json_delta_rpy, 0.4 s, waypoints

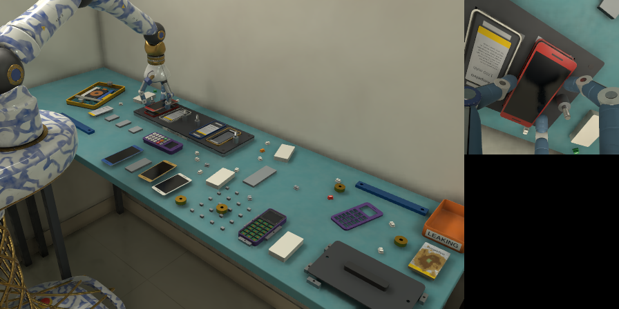R 633 103 844, 1 0 -100, 3 100 0, 66, tips 0 -43 147, 34 20 146, -34 20 147. Base. Camera -365 -1036 1516, 67 53 -51, 63 -77 2

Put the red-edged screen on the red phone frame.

{"arm": {"position": {"x": 0.3, "y": 0.2, "z": -7.1}, "rotation": {"roll": 0.0, "pitch": -0.1, "yaw": 0.0}, "grip": 0.35, "thumb": {"thumb_x": 0.0, "thumb_y": 4.7, "thumb_z": -1.3}, "index": {"index_x": 0.1, "index_y": -2.1, "index_z": -0.2}, "middle": {"middle_x": 0.3, "middle_y": -2.2, "middle_z": -0.2}}, "base": {"forward": 0.1, "left": -0.1, "turn_left": 0.0}}
